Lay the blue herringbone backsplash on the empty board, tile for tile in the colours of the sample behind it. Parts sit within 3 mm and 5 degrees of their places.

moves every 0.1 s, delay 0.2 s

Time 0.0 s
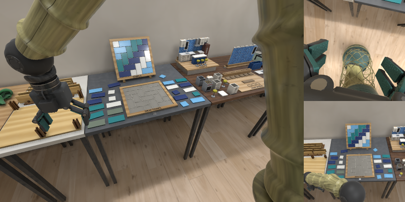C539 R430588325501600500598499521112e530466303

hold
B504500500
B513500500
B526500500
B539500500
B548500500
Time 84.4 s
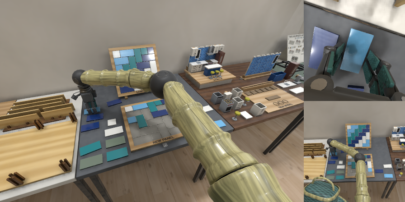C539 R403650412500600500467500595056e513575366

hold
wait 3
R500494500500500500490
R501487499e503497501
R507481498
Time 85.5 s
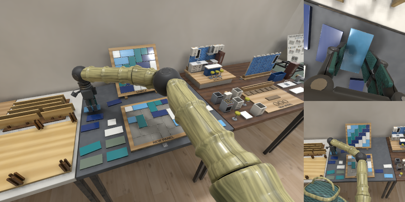C539 R407642411500600501467499595047e521569368

R552496493e554494509
R555500492e558495506
R555500492e557494503
R555501492e556495500
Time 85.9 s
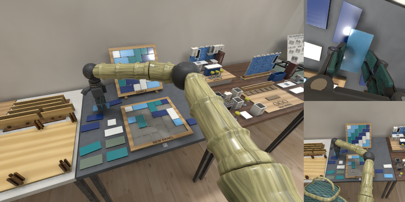C539 R427640409500600501467499595047e545566372

R555500493e554496498
R555502492e554499496
R553503492e551500494
R547505493e544501493
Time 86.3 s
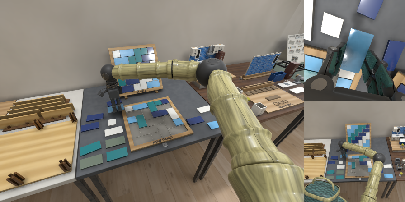C539 R451640406500600501467499595047e569564371

R540507495e537503493
R529506496
R519505497
R508503498
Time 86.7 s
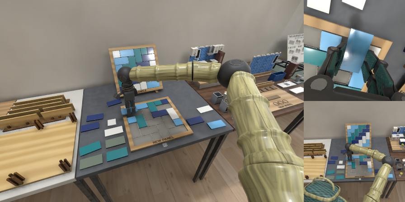C539 R470642403500600501467499595047e586565368

hold
R499499500
hold
R500500500
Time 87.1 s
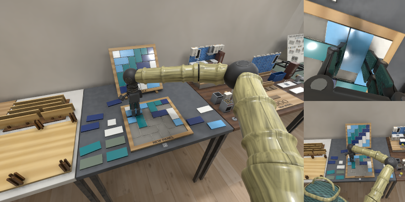C539 R474643403501600500467500595047e588565368

R500503500
R500505500500501500500
R500505500
R500505500500500500510
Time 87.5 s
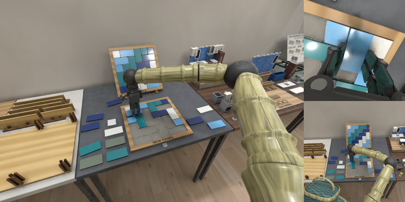C539 R474644403500600500468500595047e587565368

R500503500500500500508
hold
hold
hold
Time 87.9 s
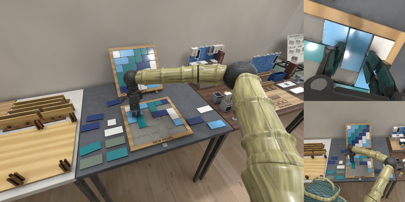C539 R474646403500600500468500595056e587566368

hold
R500496499500499500500
R499491499500498500500
R496487495500498500500e498495500
R491486489500498500500e495497501
R483487481500498500500e490495502
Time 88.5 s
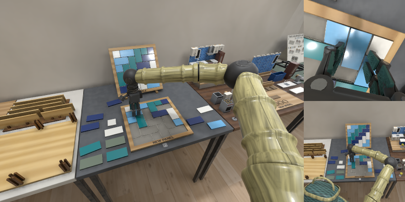C539 R473643402500600500466500594056e587564368

R477489473500498500500e484493503
R471494466500498500500e479494504
R468498462500498500500e475498505
R466500460499498500500e473498505
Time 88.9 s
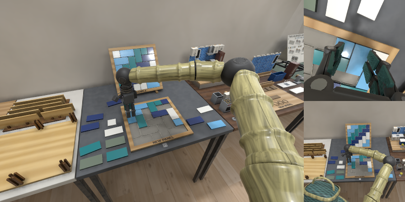C539 R464638391500600500463500593056e581561369

R466500459499498500500e471496504
R466499460500498500500e469498504
R465500459500498500500e467500504
R465500460500498500500e467500503
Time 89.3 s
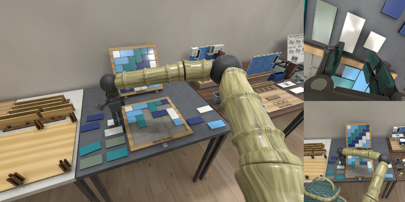C539 R450638374501600500461500592056e569560371

R466502460499498500500
R467504460499498500500
R468506462500498501500e465503500
R471509466500498501500e469509500
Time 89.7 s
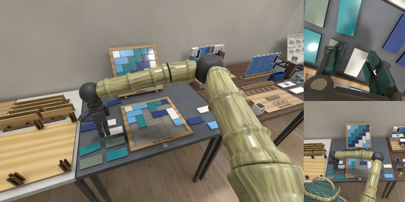C539 R435639356501600500458501591056e553559371

R477511472499498500500
R484510481500498500500
R490508487500498501500
R495504494
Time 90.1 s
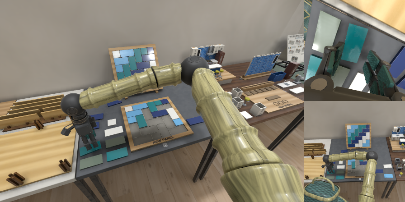C539 R425643344501600500455500589056e540562371

hold
hold
hold
R500508500
R500515500e499510501
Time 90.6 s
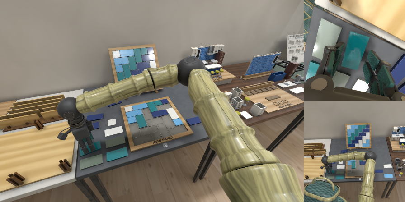C539 R424644342500600500454500589056e539562371

R500514500e499510501
R500509500e497506500
Re499502500
hold
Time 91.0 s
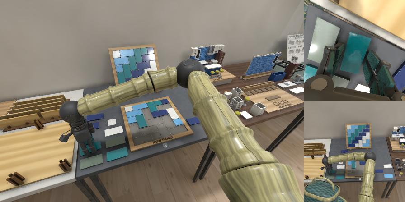C539 R424649342500600500454500589056e538566371

R500500500500499500485
hold
hold
hold
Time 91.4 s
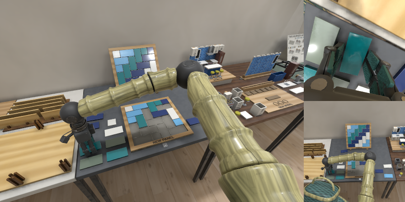C539 R424650342500600500454500589047e538566371

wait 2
R500494500500503499490
R501487500500507499500
R504481503500512500500e508490500
R508480507500516500500e512490500
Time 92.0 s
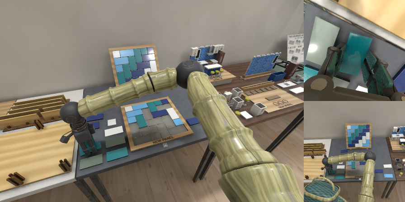C539 R424648342501600500456501590048e538564371

R515482513500518500500e520490501
R521485518500519500500e527490501
R526491522500519500500e532493501
R531497526500519500500e534496500
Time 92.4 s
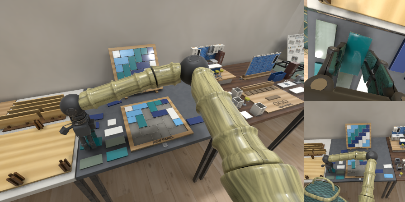C539 R429641347500600500479500598047e546560371

R532500527500519500500e536499500
R532500527500519500500e535500499
R531499527500519499500e533499498
R532499527500519499500e532499497
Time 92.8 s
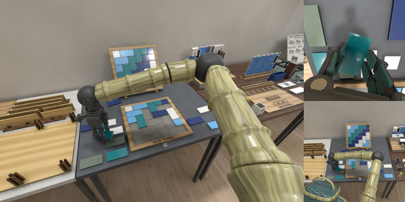C539 R442640358500600500508500600047e562559371

R532500527500519500500e532498496
R532500527500519500500e531498495
R532499527500519499500e531497494
R532499528501519499500e529499494
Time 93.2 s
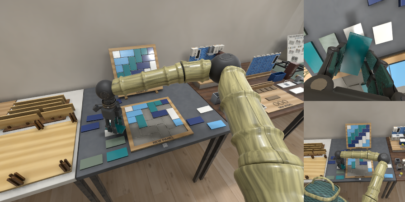C539 R455640370500600500536500593047e576559370

R531499528501519500500e527501494
R532500527500519500500e528500493
R532501527500518500500e525501493
R531501527500519500500e523501493
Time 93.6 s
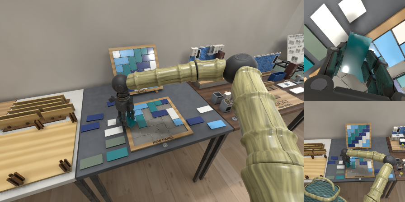C539 R469639382500600500561500579047e588558367

R531502527500519499500e522501493
R531503526500519499500e521502493
R527505523500519500500
R523506519501518500500
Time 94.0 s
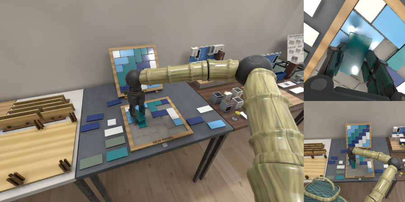C539 R483640394501600499581500558047e598559364

R516505514501515500500
R510503509500512500500
R504501504500507499500e501502500
hold
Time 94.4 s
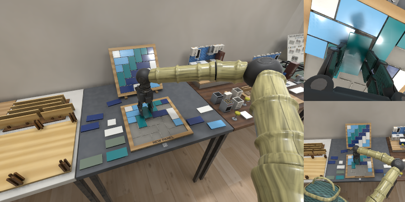C539 R492643402500600500593500536047e603559362

hold
hold
R500503500
R500507500500501501500
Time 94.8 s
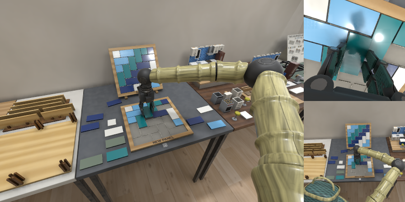C539 R492643402501600500595499533047e603560362

R500507499
R500505499500500500510
R500502500500500500508
hold
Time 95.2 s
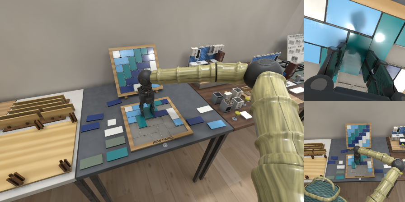C539 R492646402500600500595500532048e603561362

hold
hold
hold
R499495499500497500500
R498491499500493500500
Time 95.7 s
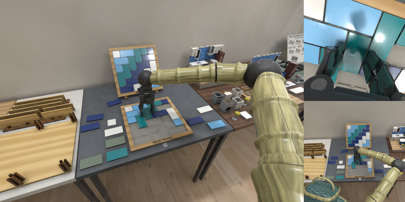C539 R492646403500600500595500532056e603561362

R495488500501488500500e496497501
R491487501500484500500e494498502
R483487502500482500500e486497505
R475489502500481500500e480496507
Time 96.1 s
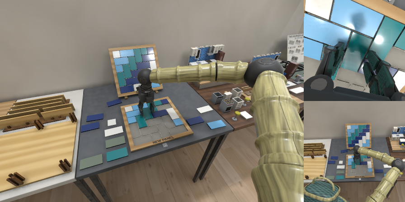C539 R491642403500600500590500544056e602560362

R469494502500480499500e474499509
R466498502500481499500e470502510
R463500503500481500500e467502510
R463500503501481501500e468503509
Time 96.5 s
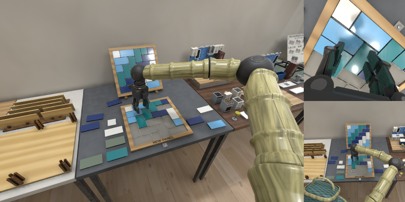C539 R480638403501600500573500568056e591559366

R463500503501481500500e467503508
R464500503500481500500e467503507
R463500503500481500500e466503506
R464500504501481500500e467505505
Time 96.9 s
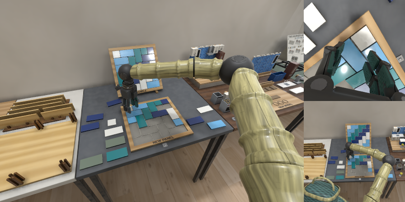C539 R464638405501600500551500586056e576561370

R466500506501481500500e468506504
R470499509500481500500e470505503
R474499515500481501500e472504502
R477500521500481501500e474505501
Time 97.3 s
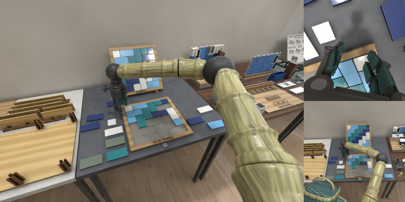C539 R449638407501600500524500597056e561563372

R481502526501481500500e474509501
R485503530501481500500e474510501
R487506531501481500500e475511500
R489508531501481500500e476512499
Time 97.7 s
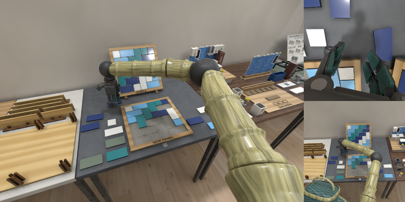C539 R439639416501600499495501600056e549567372

R490510527501481500500
R492509523501482500500
R494507517501484500500
R496505511501488500500
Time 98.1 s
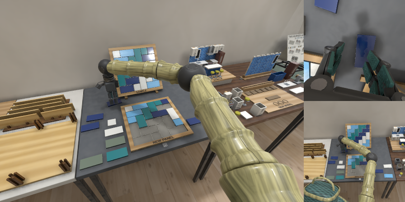C539 R434642429501600499466501594056e538571371

R498503505501494500500
hold
hold
hold
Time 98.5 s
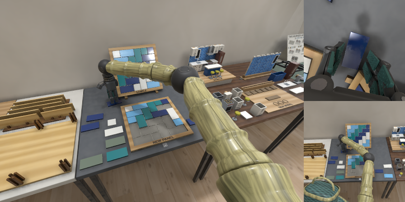C539 R433644433501600500453501588056e535572371

R501508500
R501515500e500512501
R500515500e501511502
R500509500
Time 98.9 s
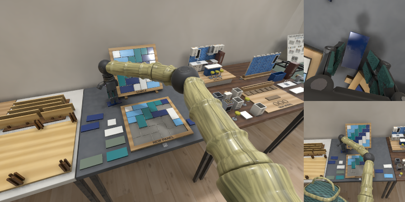C539 R433646433501600500453500588056e535574371

hold
R499501499
R499500500500500501485
R500500500
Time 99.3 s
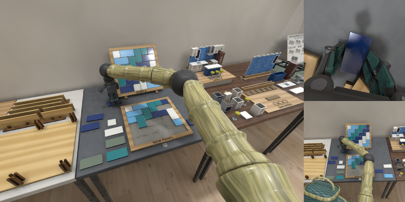C539 R433650433501600500453500588056e535576371

R501499500500500500500
hold
hold
hold
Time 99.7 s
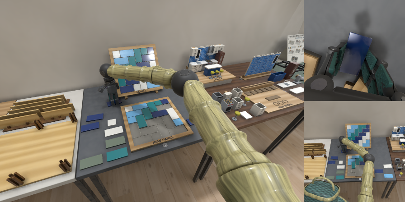C539 R433650433500600500453500588047e536576371

R500498498500500500490
R500497496
R501496495
R502496494
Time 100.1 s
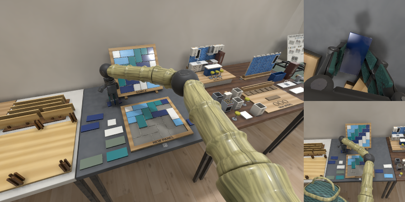C539 R433650432500600500453500588047e536575371

R502492496
R501488499500501500500
R505484499500502500500
R512483497500502500500e517493501
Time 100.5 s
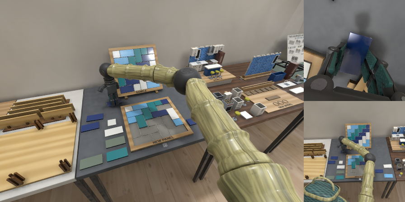C539 R434647431500600500454500589047e538573371

R524483496500502500500
R534488495499502500500
R542492494499502500500e544493501
R547497493499502500500e550497499
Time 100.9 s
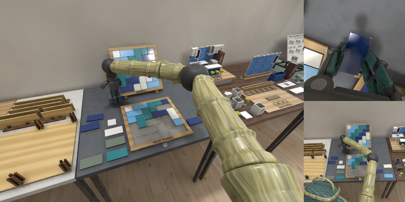C539 R443640429500600500456500590047e549568372

R550500493499502500500e551497497
R551500492499502499500e549496495
R551500492499502499500e548496493
R550499492500502500500e549498491
